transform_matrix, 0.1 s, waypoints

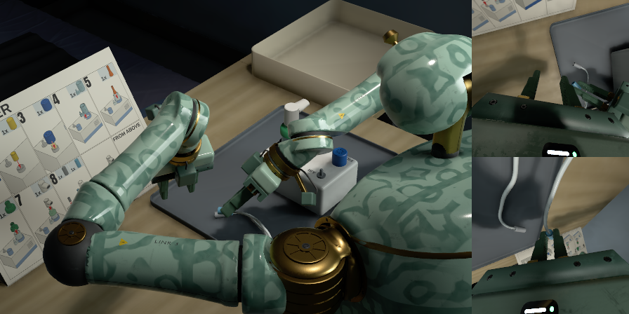R 499 151 80, 26 68 -69, -70 62 35, 13. L 530 241 145, 33 -5 -94, -14 -99 0, 40. Base. Camera -493 667 1053, 70 -38 -61, -49 -87 -2
right matrix: -0.669 -0.697 0.256 0.499 -0.391 0.624 0.676 0.151 -0.631 0.353 -0.691 0.080; gripper: 0.013
left matrix: 0.932 -0.143 0.334 0.530 -0.135 -0.990 -0.046 0.241 0.338 -0.002 -0.941 0.145; gripper: 0.040
base: 0.000 0.000 0.000

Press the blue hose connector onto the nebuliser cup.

right matrix: -0.726 -0.636 0.261 0.500 -0.335 0.658 0.674 0.149 -0.601 0.402 -0.691 0.088; gripper: 0.000
base: 0.000 0.000 -0.001
